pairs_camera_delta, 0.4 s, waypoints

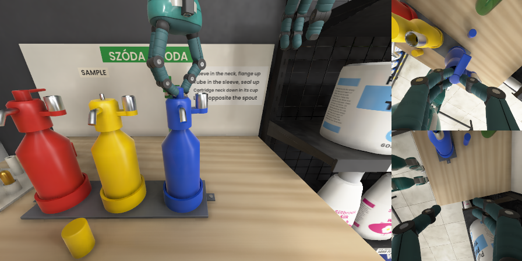R 190 -172 252, -1 93 37, 17 -36 91, 59, tips 0 -39 145, 12 38 147, -12 37 147. L -32 -84 267, -1 93 37, 83 -20 52, 10, tips 0 13 143, 12 -13 146, -12 -15 147. Base. Camera 302, 0 -93 -37

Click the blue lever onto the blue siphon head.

R: position x=+0 y=+2 z=+1 rotation rx=-0.1 ry=+0.0 rz=+0.0 grip=+1 thumb thumb_x=+0 thumb_y=+0 thumb_z=+0 index index_x=+0 index_y=-1 index_z=+0 middle middle_x=+0 middle_y=+0 middle_z=+0 | L: position x=+0 y=+3 z=+2 rotation rx=+0.0 ry=+0.0 rz=+0.0 grip=-9 thumb thumb_x=+0 thumb_y=-15 thumb_z=-8 index index_x=+0 index_y=+14 index_z=-6 middle middle_x=+0 middle_y=+15 middle_z=-7 | base forward=+0 left=+0 turn_left=+0.0
